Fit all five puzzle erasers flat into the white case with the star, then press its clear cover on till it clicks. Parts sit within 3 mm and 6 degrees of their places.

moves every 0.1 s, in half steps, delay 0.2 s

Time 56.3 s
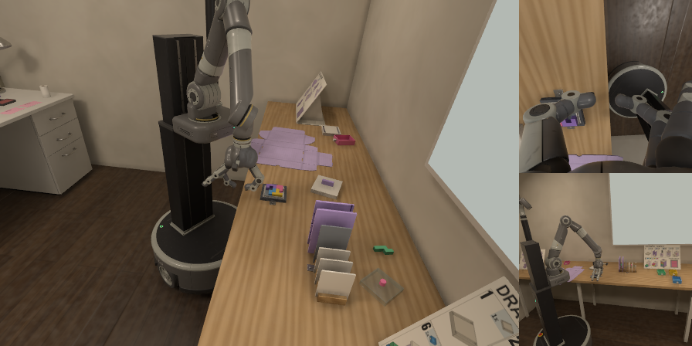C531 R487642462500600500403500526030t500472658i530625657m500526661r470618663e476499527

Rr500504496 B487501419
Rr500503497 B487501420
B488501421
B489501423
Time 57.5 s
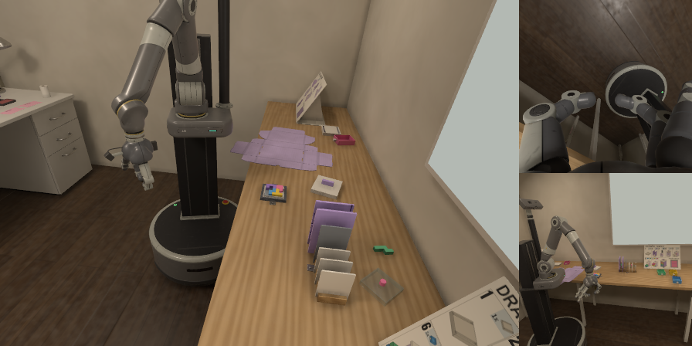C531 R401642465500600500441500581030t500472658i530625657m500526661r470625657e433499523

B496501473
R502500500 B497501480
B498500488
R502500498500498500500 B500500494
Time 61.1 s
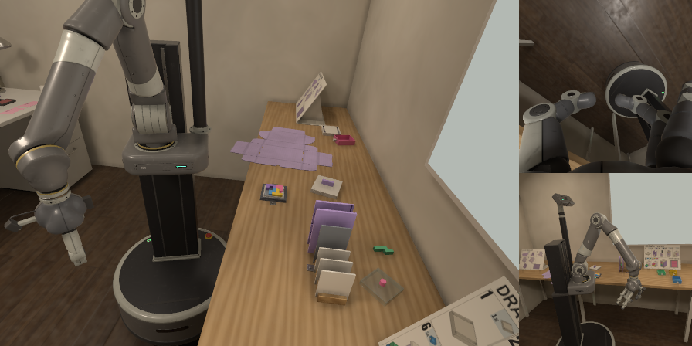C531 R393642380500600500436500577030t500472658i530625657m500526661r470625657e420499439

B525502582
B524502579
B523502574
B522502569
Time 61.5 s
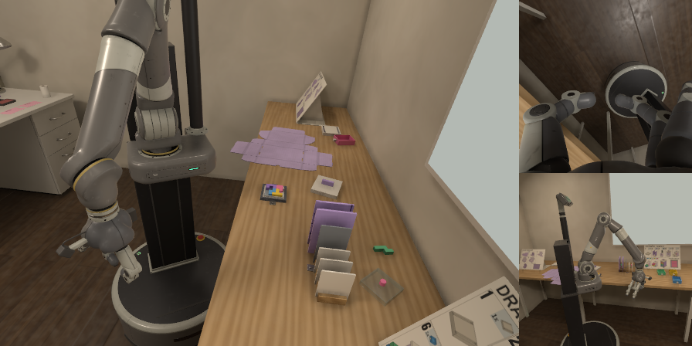C531 R426642368500600500419500559030t500472658i530625657m500526661r470625657e438499433

B520502563
B518501557
B516501550
R498500499 B514501544
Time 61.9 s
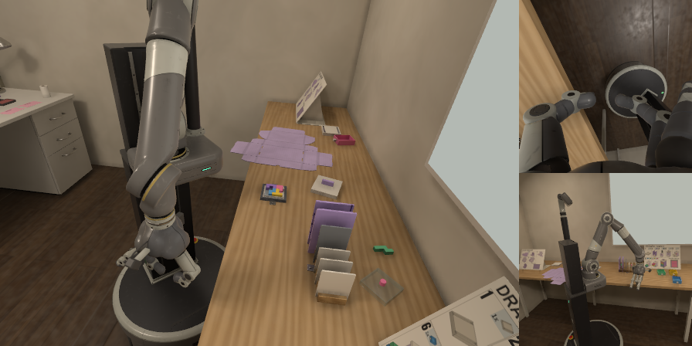C531 R456642365500600500408500540030t500472658i530625657m500526661r470625657e454499431

B512501536
B509501528
B506501520
R497500501 B504501512
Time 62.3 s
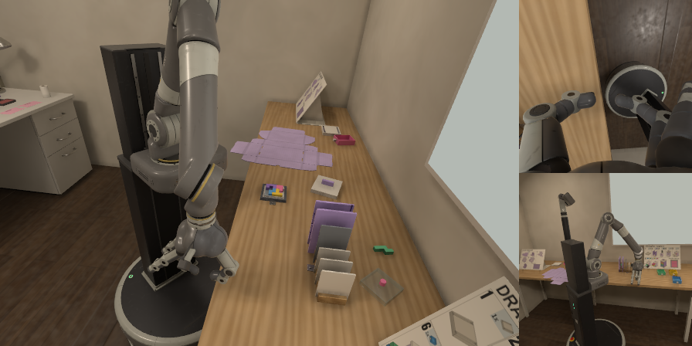C531 R476642367500600500404500527030t500472658i530625657m500526661r470625657e465499431

B502501505
R498500499
hold
hold
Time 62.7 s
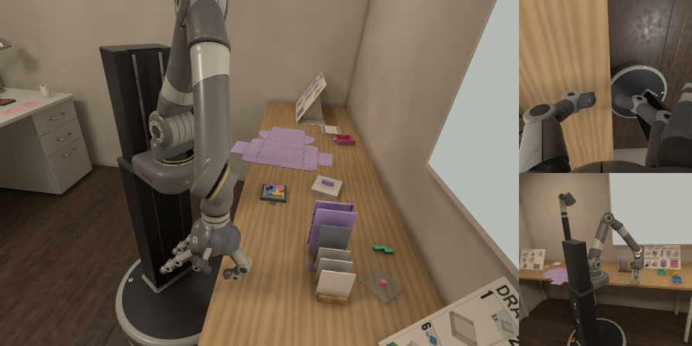C531 R482642368500600500403500523030t500472658i530625657m500526661r470625657e468499432

hold
R509506509500492500500 B500500500
R523512516500480500500
R543508523500466500500
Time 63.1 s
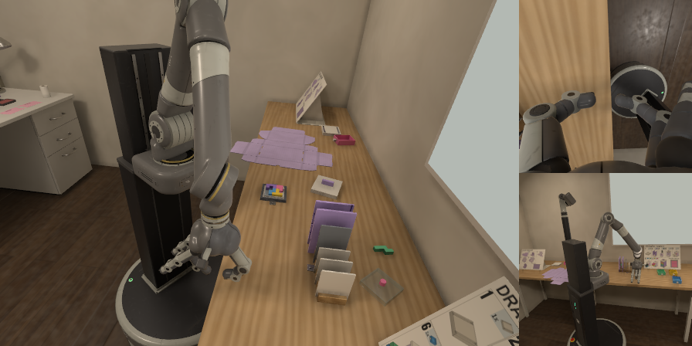C531 R482642368500600500402500522030t500472658i530625657m500526661r470625657e468499432

R563496525500452500500
R575478522500440500500
R580466515500430500500
R576460510500424500500
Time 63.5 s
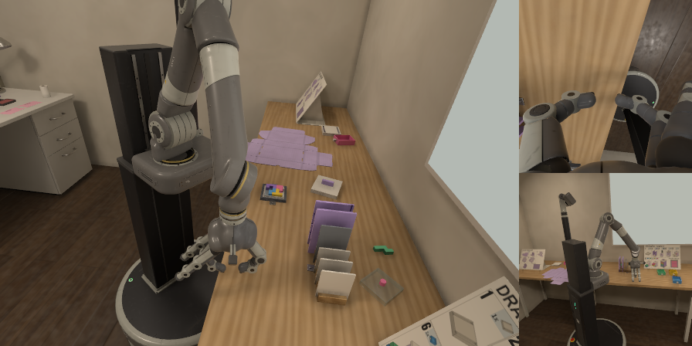C531 R493643373500600500400500492030t500472658i530625657m500526661r470625657e470499433

R573460508500422500500
R570460505501422498500
R568462504501420498500
R565462505500420500500
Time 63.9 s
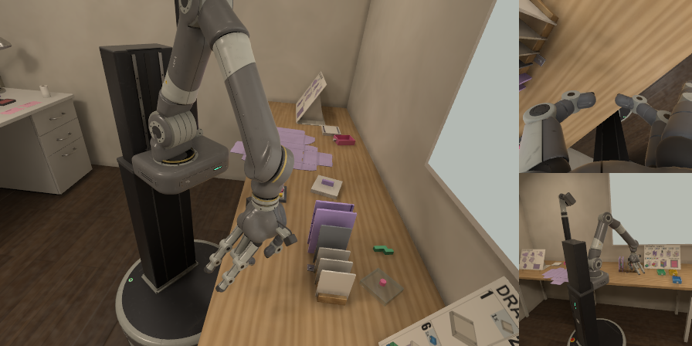C531 R510634375499600499422499437030t500472658i530625657m500526661r470625657e470498436

R564464506500420500500
R561466507503418500500
R561468507503418500500
R563470508500418500500
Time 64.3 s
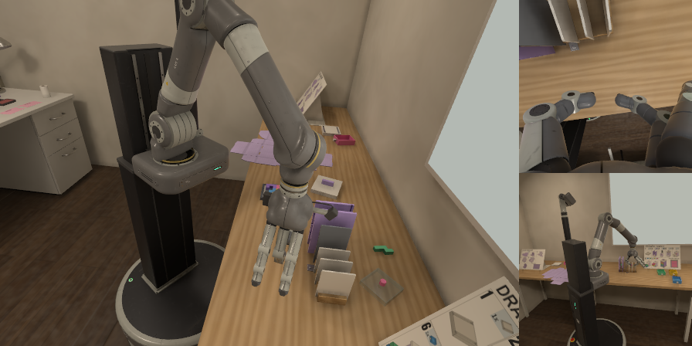C531 R524626376500600499474499403030t500472658i530625657m500526661r470625657e470499436

R563472511500418500500
R563476511500418500500
R563478511501418498500
R563482515501418498500
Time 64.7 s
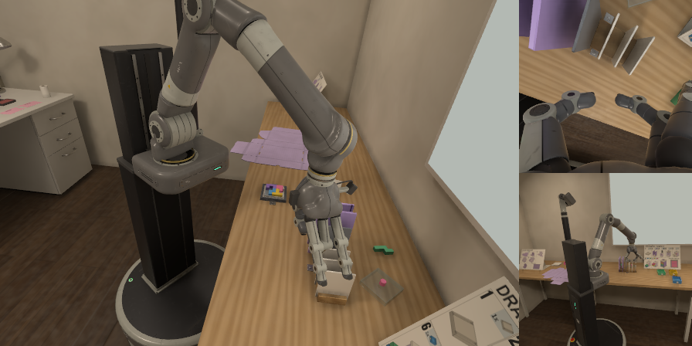C531 R538619378499600500537500407030t500472658i530625657m500526661r470625657e473500433

R564484516500418500500
R564486516500418500500
R566490518500418500500
R565494519500418500500
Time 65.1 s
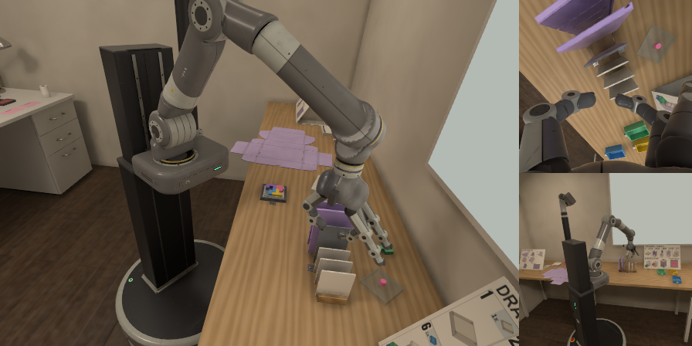C531 R553615381500600500585500448030t500472658i530625657m500526661r470625657e477504430

R568496522501418498500
R568498522501418498500
R567500523500418500500
R570504525498420499500
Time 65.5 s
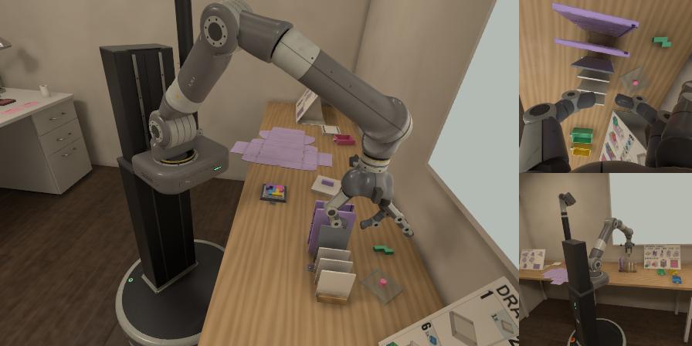C531 R568613385500600500600500509030t500472658i530625657m500526661r470625657e483509425

R572508527500420497500
R571514528501420498500
R568522532500420500500
R568532536500422500500
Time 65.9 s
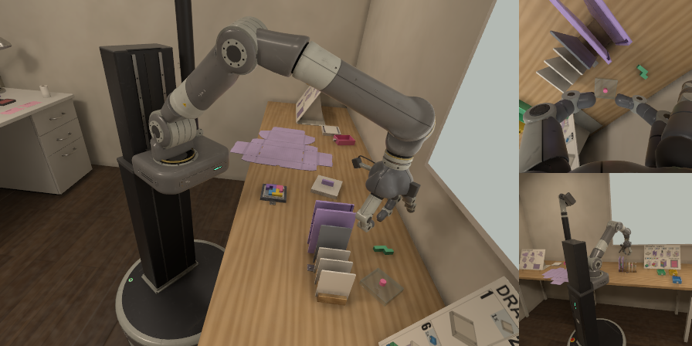C531 R584615390500600500575500566030t500472658i530625657m500526661r470625657e492518422

R565542539498424499500
R558556539500428497500
R551564542501434498500
R541568539498450499500
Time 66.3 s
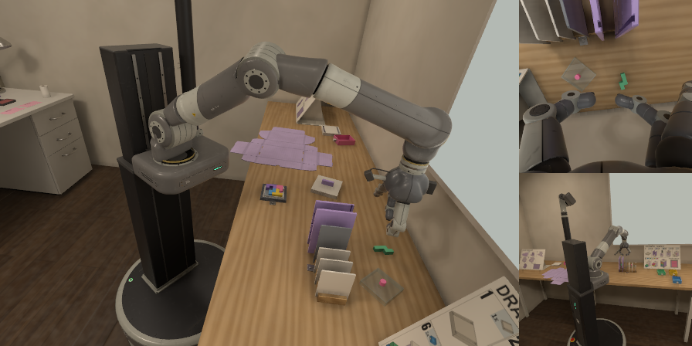C531 R598623398499600500524500597030t500472658i530625657m500526661r470625657e504530421

R534568539500468497500
R524560532500484497500
R518550523
R511536515
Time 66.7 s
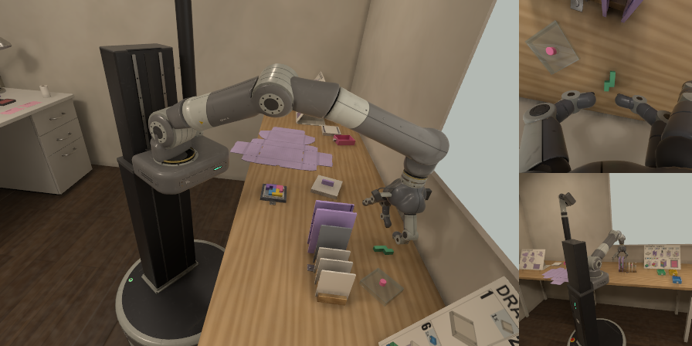C531 R608639408500600500490500599030t500472658i530625657m500526661r470625657e514544423

R507522510
R502508504
hold
hold
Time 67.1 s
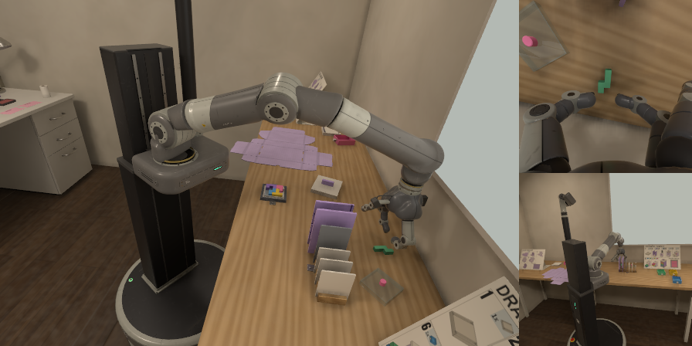C531 R610645410500600500490500599030t500472658i530625657m500526661r470625657e516547424

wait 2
R500502500
R501518498
R500536497
R498548499
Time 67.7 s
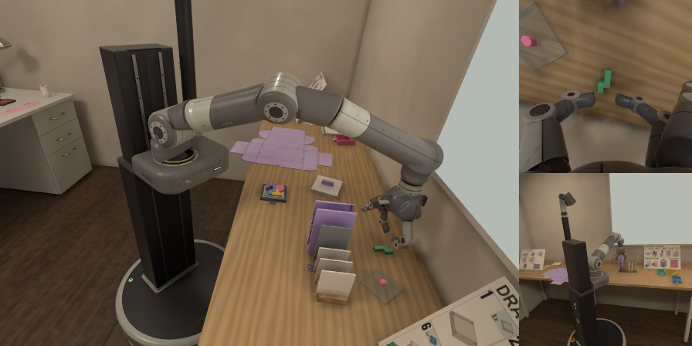C531 R610645410500600500490500600030t500472658i530625657m500526661r470625657e516547424

R498548499
R500536500
R500520500
R500506500
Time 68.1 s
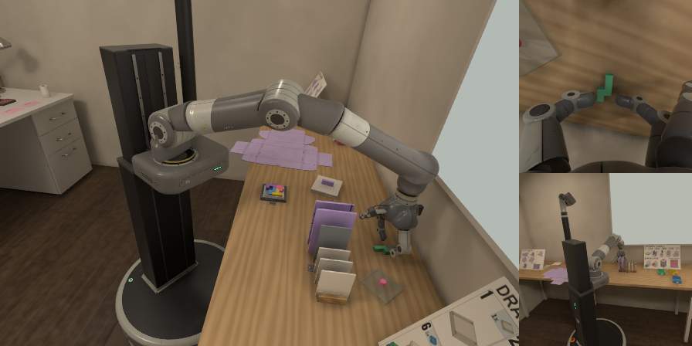C531 R609656410500600500490500600030t500472658i530625657m500526661r470625657e518552423

hold
hold
R500500500t500505500m500494500
hold
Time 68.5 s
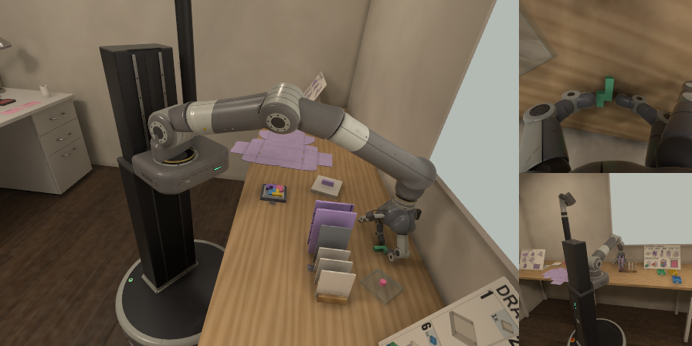C531 R610657410500600500490500600030t500472658i530625657m500526661r470625657e518553423

Rm500494500
Rt500503500m500494499
Rt500503500m500494500
Rt500499499i500498501m500497498r500499501
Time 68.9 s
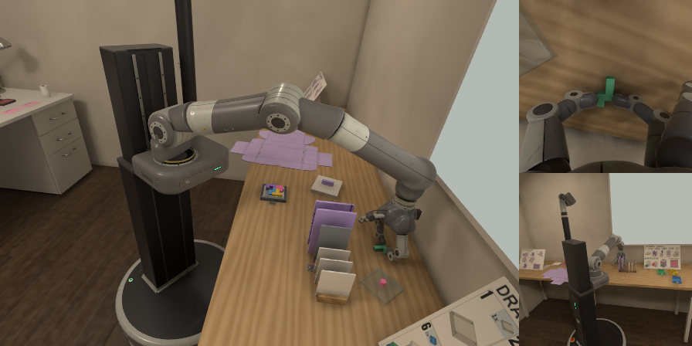C531 R610657410500600500490500600020t500477658i530625657m500520661r470625657e518553422

Rt500500498i500495504m500497497r500493506
Rt500503498i500493506m500495497
Ri500493506m500496499r500492506
Ri500492506r500492506
